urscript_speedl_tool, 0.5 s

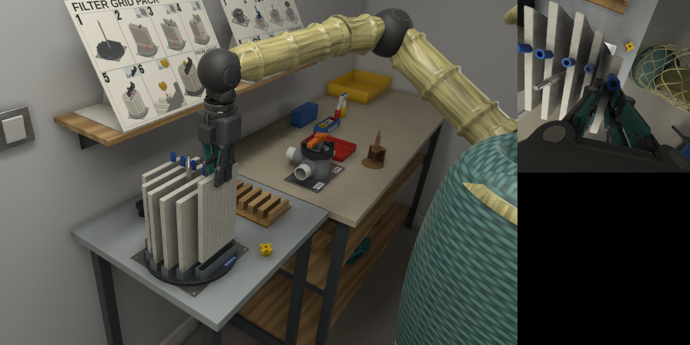R -63 459 792, 0 100 0, 83 0 -56, 13. Camera 734, 3 49 87, 100 -6 0

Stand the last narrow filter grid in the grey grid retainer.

speedl(in_tool([-0.003, 0.001, 0.019, 0.00, 0.00, 0.00]), a=5)
rq_move(254)
